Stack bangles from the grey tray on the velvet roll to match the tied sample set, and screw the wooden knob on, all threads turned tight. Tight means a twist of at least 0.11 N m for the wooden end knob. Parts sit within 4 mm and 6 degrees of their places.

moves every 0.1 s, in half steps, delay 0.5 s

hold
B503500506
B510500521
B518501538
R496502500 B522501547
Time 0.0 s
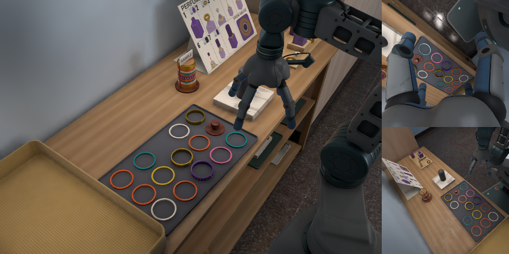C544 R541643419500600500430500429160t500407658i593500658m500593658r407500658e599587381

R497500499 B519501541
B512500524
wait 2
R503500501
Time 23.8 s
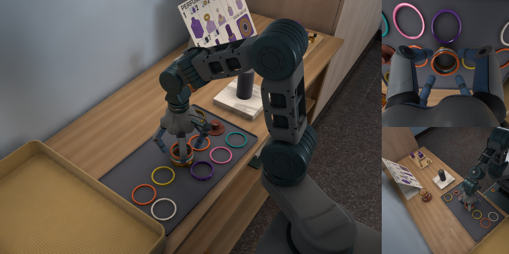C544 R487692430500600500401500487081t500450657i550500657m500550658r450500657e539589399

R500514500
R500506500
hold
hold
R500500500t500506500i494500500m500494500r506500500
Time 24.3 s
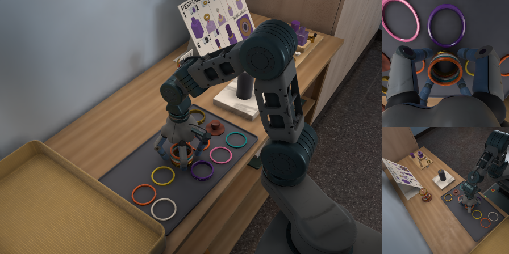C544 R487701430500600500401500487081t500450657i550500657m500550658r450500657e535590402

Rt500502500i499500500m500498500r501500500
Rt500504500i494500499m500493499r507500499
Rt500504500i496500500m500495500r504500500
Ri496500500m500495500r505500500
Rt500505500i496500500m500496500r504500500
Rt500499500i496500500m500499500r499500500
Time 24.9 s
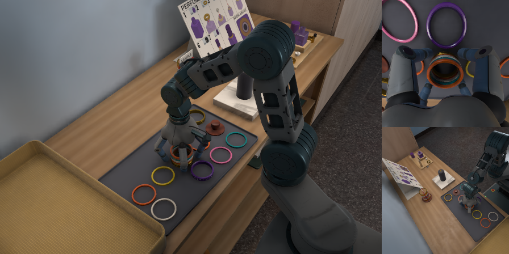C544 R487702430500600500401500487075t500453657i548500657m500547658r452500657e535591402

Rt500499500i496500500m500501500
Rt500503499i498500499m500496499r504500499
Rt500507499i493500498m500490498r510500498
Rt500510498i488500497m500486496r515500497
hold
R500500500
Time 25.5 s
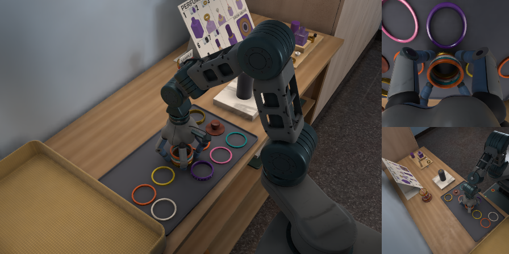C544 R487702430500600500401500487069t500455657i542500657m500544658r455500657e535591402

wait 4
R500498500
R500492500
R500484500
R501474502
R502458503
R507440507
R520426521e548490494
R532420536
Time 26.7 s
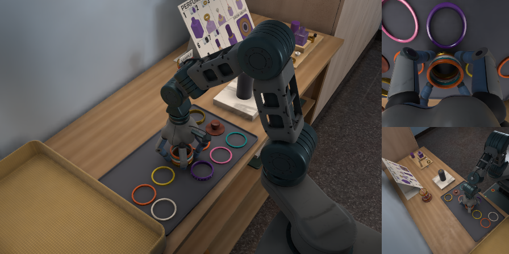C544 R487701430500600500401500487065t500458657i541500657m500542657r457500657e535590401

R545424552
R553432561
R558442567
R563448571
R564454573
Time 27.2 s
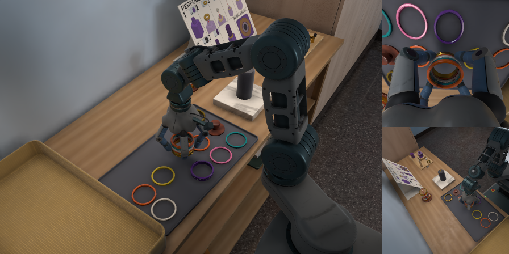C544 R490687433500600500401500487065t500458657i541500657m500542657r457500657e545588399

R565460575m501488497
R567466576m501488497
R568468578m501488497
R568472578m501488497
R569476577m501488497
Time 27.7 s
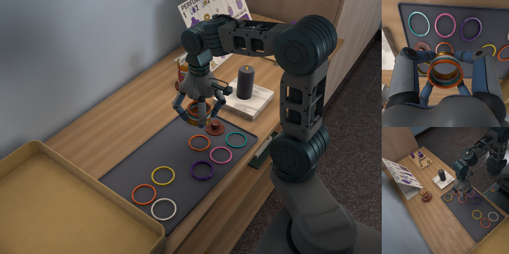C544 R505670450500600500401500487065t500458657i541500657m500542657r457500657e555587401

R570480579m501488497
R570482579m502488497
R569486580m502488497
R567490576m502488497
R557498566m502488497
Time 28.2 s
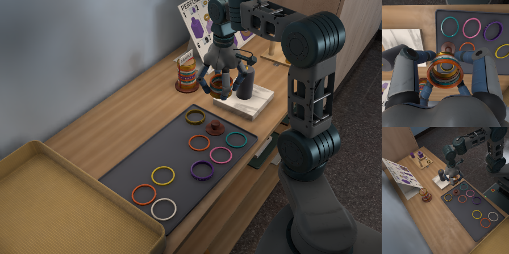C544 R523662470500600500401500487065t500458657i541500657m500542657r457500657e560589410

R547502553m502488497
R534506540m502488497
R521510527m502488497
R511510514m502488497
R504508507m502488497
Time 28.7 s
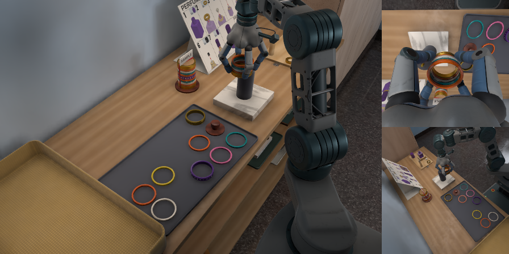C544 R541658490500600499401500487065t500458657i541500657m500542657r457500657e563594423

Rm502488497
Rm502488497
Rm502488497
Rm502488497
Rm502488497
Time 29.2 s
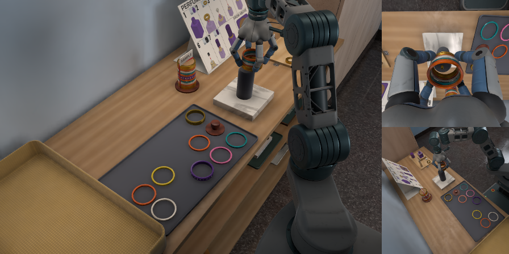C544 R548660498500600500401500487065t500458657i541500657m500542657r457500657e565596428

R498502504m502488497
R491504513m502488497
R486514518m502488497
R482532521m502488497
R487548517m502488497
R494558509m502488497
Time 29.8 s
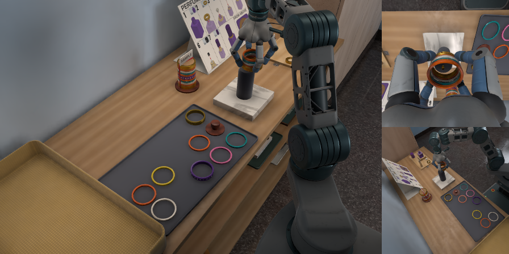C544 R548660499500600500401500487065t500458657i541500657m500542657r457500657e565597429

R498564501m502488497
R500564500m502488497r512500497
R500564500m502488497
R500562500m503488497
R502554499m503488497
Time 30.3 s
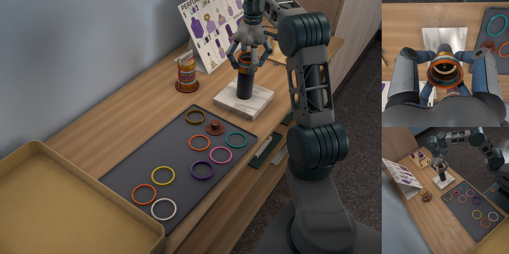C544 R545668503500600500401500487065t500458657i541500657m500542657r457500657e562600433

R502542499m503488497
R499530498m503488497
R499516498m503488497
R500508500m503488497
Rm503488497
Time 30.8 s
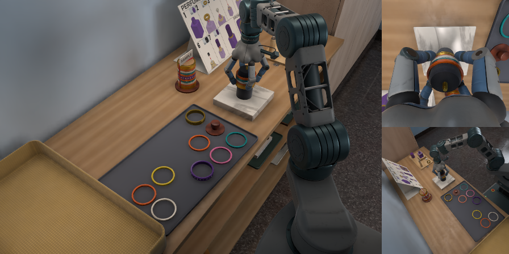C544 R545685503500600500401500487065t500458657i541500657m500542657r457500657e562602436

R500500500m503488497
Rm503488497
Rm503488497
Rt500506499i491500498m502491498r509500498
Rt500502499i497500499m501497499r503500499
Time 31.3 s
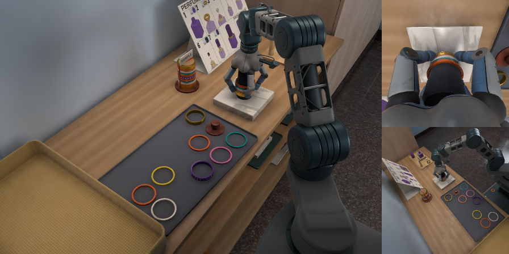C544 R545691503500600500401500487065t500458657i541500657m500542657r457500657e562603437

Rt500499500i501500500m500501500r499500500
Rt500497500i503500500m500503500r497500500
Rt500495500i505500500m500505500r495500500
Rt500493500i508500500m500508500r493500500
Rt500495500m500506500r495500500
hold
Rm500501500
hold
R500498500
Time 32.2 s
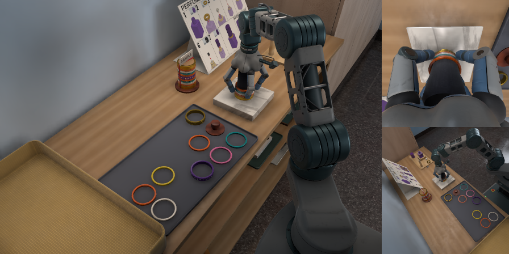C544 R545691503500600500401500487076t500452657i546500657m500547657r452500657e562603437

R500490500
R500480500
R500464500
R500448500
R500434500e510492489
R500426500e508494490
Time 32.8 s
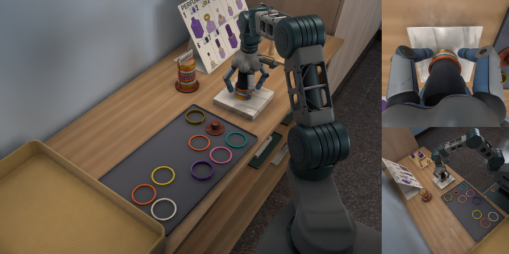C544 R545691503500600500401500487082t500450657i551500657m500550657r449500657e562603436

R502432499
R499442498
R498456501
R501470502
R500482500
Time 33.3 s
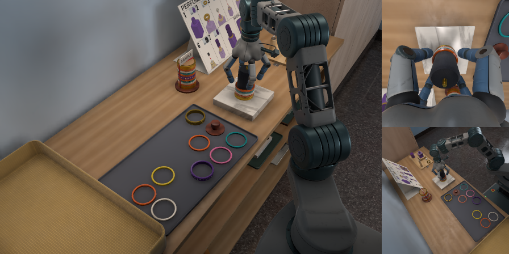C544 R545676503500600500401500487082t500450657i551500657m500550657r449500657e563601434

R500490500
R500496500
hold
hold
hold
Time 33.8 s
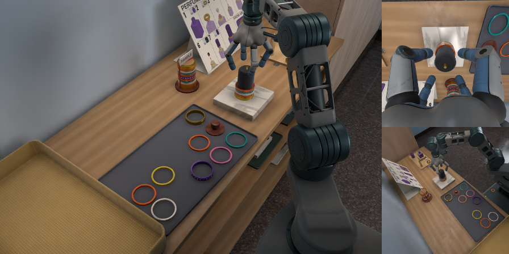C544 R545665503500600500401500487082t500450657i551500657m500550657r449500657e563600433

R498488497t500511500i489500500m500489500r511500500
R493478493t500507499i489500499m500489498r511500498
R480474475t500503500i497500500m500497500r503500500
R468478456t500504500i496500500m500496500r504500500
R453490435t500508499i489500498m500489498r511500498
R442504423t500520494i471500490m500471490r529500490
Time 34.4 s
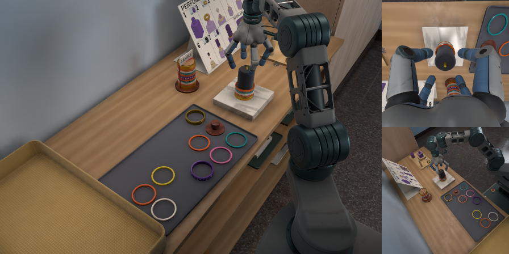C544 R544663503500600500401500487072t500455657i546500657m500546657r454500657e563600433

R435520418t500504499i495500499m500494499r505500499
R435528418t500495502i508500503m500508503r492500503
R437536419t500490504
R439542418
R440548419
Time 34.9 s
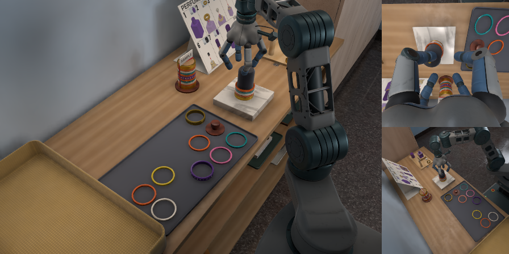C544 R535661490500600500401500487046t500466655i532500654m500531655r468500654e560594422

R442552423
R444556426
R445562431
R450570435
R457574442
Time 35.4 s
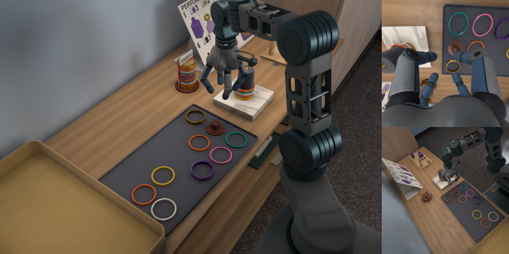C544 R518671469500600501401500487059t500461657i539500657m500538657r461500657e557589410

R468572456
R479564473
R490552487
R497538495
R499524498
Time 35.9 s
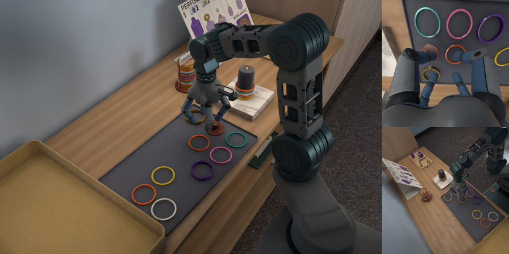C544 R504688451501600500401501487059t500461658i539500657m500539657r461500657e549589406

R500512500
R500504500
hold
Rm500501500
hold
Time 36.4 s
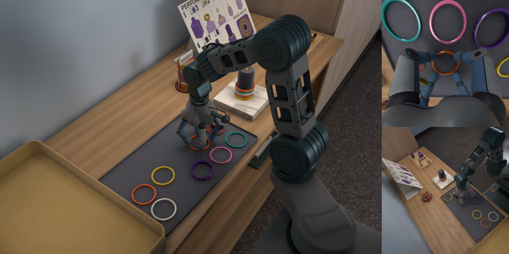C544 R501701447500600500401500487059t500461658i539500657m500539657r461500657e543591409

hold
Rt500505500i490500500m500495500r510500500
Rm500490500
Rt500505500i495500500m500495500r505500500
Rt500505500m500495500
Rt500501500i497500499m500497499r503500499
Rt500504498i490500497m500490497r510500497
Rt500509496i483500494m500483494r517500494
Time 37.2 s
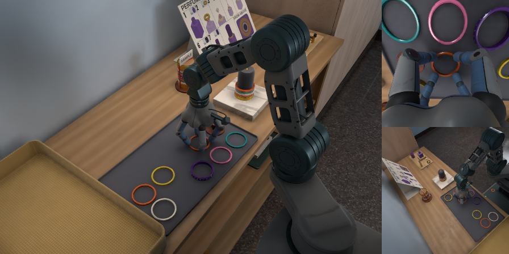C544 R501701447500600500401500487052t500464658i534500658m500536658r466500658e543591409

Rt500512495i479500492m500479492r521500492
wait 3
R500498500
R500492500
R500484500
R502474492
R502464477
R502464454
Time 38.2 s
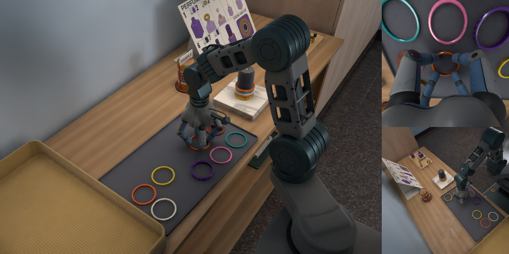C544 R501701447500600500401500487048t500467657i534500658m500534658r466500658e543591409

R502472431e536486459
R504486415
R506496411
R504506415
R503512430
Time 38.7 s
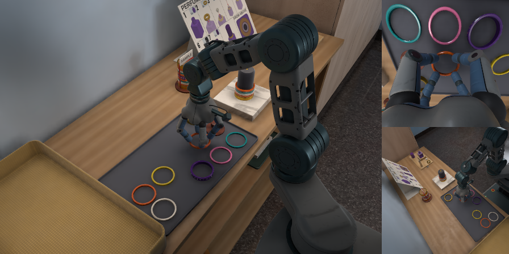C544 R502694442500600500401500487048t500467657i534500658m500534658r466500658e547589403

R503518451
R501520471
R501518487
R500512496
R500508500
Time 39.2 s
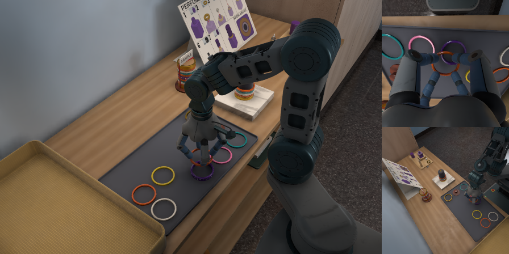C544 R503693421500600501401500487048t500467657i534500658m500534658r466500658e555586393

hold
hold
hold
Rt500511496m500480492
Rt500507497i485500494m500485494r515500494
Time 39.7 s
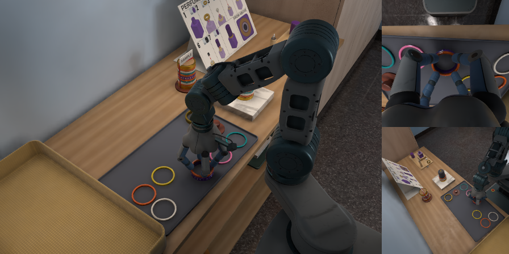C544 R503697417500600500401500487048t500467657i534500658m500534658r466500658e553586393

Rt500500499i497500498m500496498r503500498
Rt500494500i505500499m500504499r495500499
Rt500493501i506500500m500505500r494500500
Ri507500500m500506500r493500500
Ri503500500r497500500
Ri501500500r499500500
Rt500501500
R500496500
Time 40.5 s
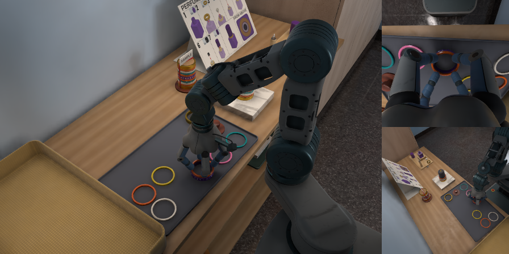C544 R503698417500600500401500487055t500462657i536500657m500536657r463500657e553586393

R500492500
R501486502
R503480505
R517478520
R533480538
R551486555
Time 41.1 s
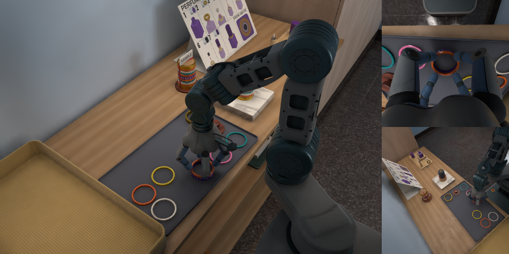C544 R503697417500600500401500487060t500461658i540500657m500540657r460500657e554586393

R561490568
R568496575
R569502577
R568510575
R563516571
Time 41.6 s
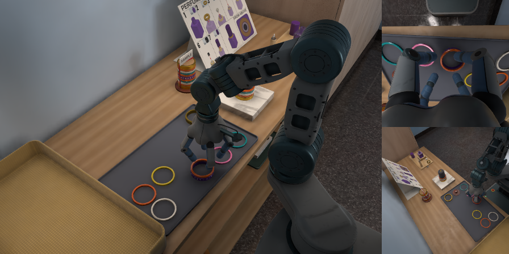C544 R509692424500600500401500487060t500461658i540500657m500540657r460500657e560586393

R552526557
R538532542
R521534522
R508530509
R501522502
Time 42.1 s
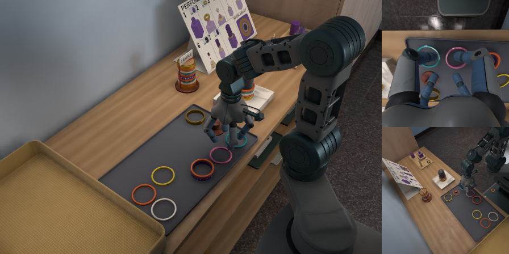C544 R527693444500600499401500487060t500461658i540500657m500540657r460500657e565587399

R500512500
hold
hold
R499500498
hold
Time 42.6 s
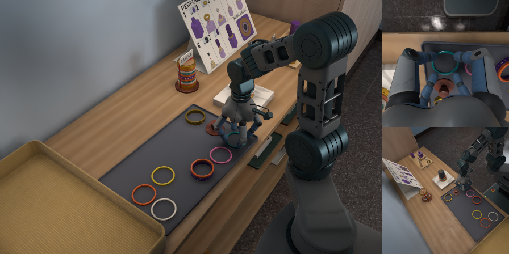C544 R533701450500600500401500487060t500461658i540500657m500540657r460500657e564588406

hold
Rt500505500i495500500m500495500r505500500
Ri490500500m500490500r510500500
Rt500505500
Rt500505500i496500500m500496500r505500500
Rt500501500i499500500m500499500r501500500
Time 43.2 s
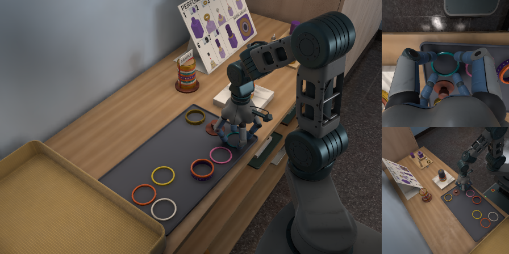C544 R532702450500600500401500487059t500461658i539500657m500540657r460500657e563588406

Rt500505498i492500497m500492497r508500497
Rt500509496i485500494m500485494r515500494
Rt500512495i480500492m500480492r520500492
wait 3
R500500500
R500496500
R500486500
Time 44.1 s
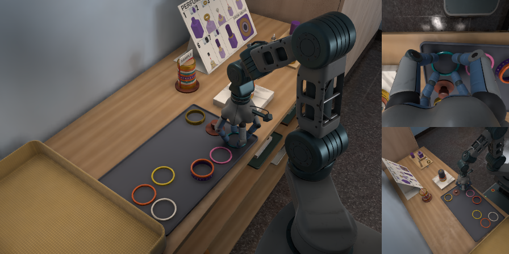C544 R532701450500600500401500487048t500466657i534500658m500534658r466500658e564588406

R499476498e517498489
R488466489
R476460473
R456464452
R444472436
R436482427
R431488423
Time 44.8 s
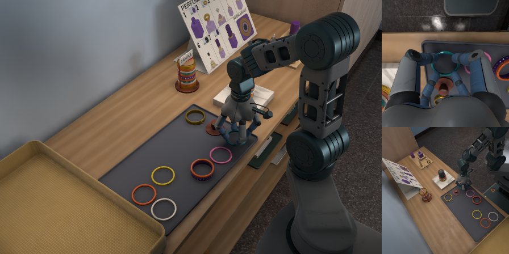C544 R532697449500600500401500487048t500466657i534500658m500534658r466500658e566587403

R431496423
R434504428
R443510439
R455516450
R473520468
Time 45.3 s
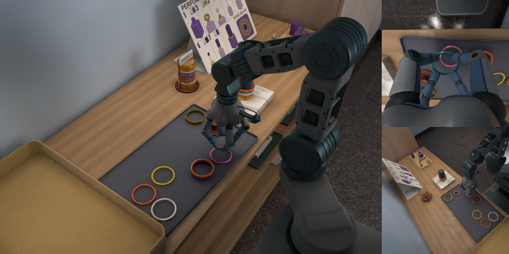C544 R517690432500600501401500487048t500466657i534500658m500534658r466500658e565586394

R485522483
R496518493
R499510498
R500504500
hold
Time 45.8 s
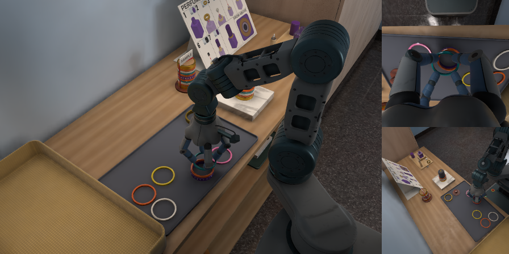C544 R503694417501600500401501487048t500466657i534500658m500534658r466500658e557586392

hold
hold
Rt500511496i483500493m500483493r518500493
Rt500504498i492500497m500492497r509500497
Rt500497500i502500499m500502499r498500499
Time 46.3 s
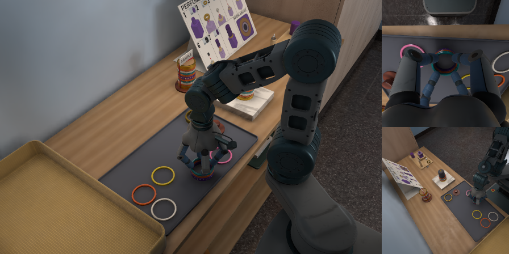C544 R503696417500600500401500487048t500466657i534500658m500534658r466500658e555586393

Rt500494500i506500500m500506500r494500500
Rt500493501i507500500m500507500r493500500
Rt500496500i505500500m500505500r495500500
Rt500499500i502500500m500502500r498500500
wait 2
R500496500
R500490500
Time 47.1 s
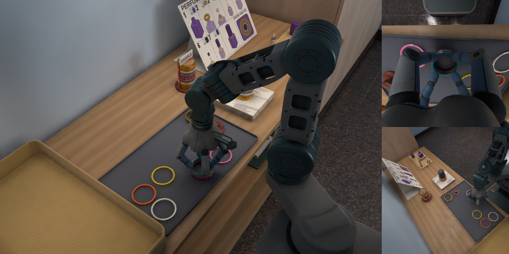C544 R503696417500600500401500487059t500460658i539500657m500539657r461500657e555586393

R499482498
R490478487
R475480471
R459486450
R447492434
R439498425
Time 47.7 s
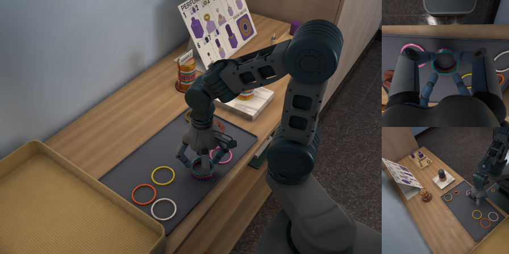C544 R503694417500600500401500487061t500460657i540500657m500540657r460500657e556586392

R437504422
R435510423
R438518423
R446526432
R458534448
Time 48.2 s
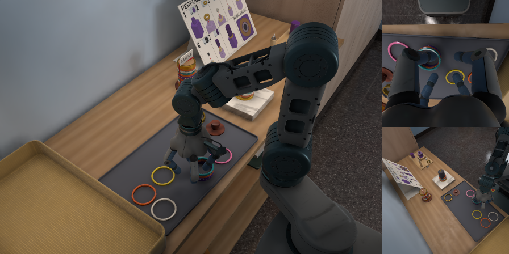C544 R492690403500600500401500487061t500460657i540500657m500540657r460500657e551586389

R474534469
R489532486
R498526497
R500516500
R500508500
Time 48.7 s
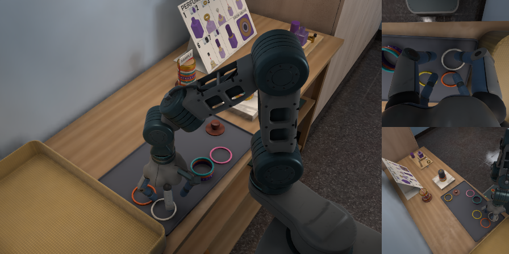C544 R477696385501600500401501487061t500460657i540500657m500540657r460500657e534587384

hold
hold
hold
Rt500510500i490500500m500490500r510500500
Rt500503499i496500499m500496499r504500499
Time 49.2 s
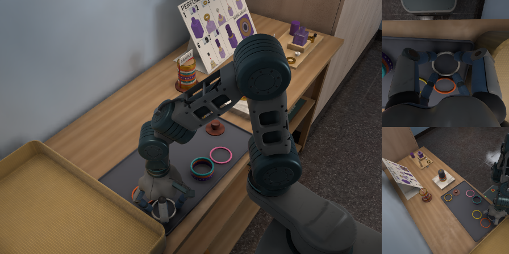C544 R475702383500600500401500487061t500460657i540500657m500540657r460500657e529588383

Rt500505499i491500498m500491498r509500498
Rt500506498i490500497m500490497r510500497
Rt500507498i490500497m500490497r510500497
Rt500507498i489500497m500489497r511500497
R501500502t500508498i487500496m500487496r512500496
R501498502i486500496m500486496r514500496
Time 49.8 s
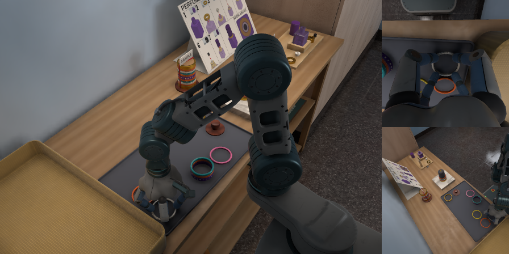C544 R475702383500600500401500487050t500465657i535500657m500535657r466500657e529588383

R500490500t500509497i485500495m500485495r515500495
R500480500t500510496i484500494m500484494r516500494
R504470507t500511496i482500493m500482493r517500493
R514462519
R531460538
R547464556
R558470570
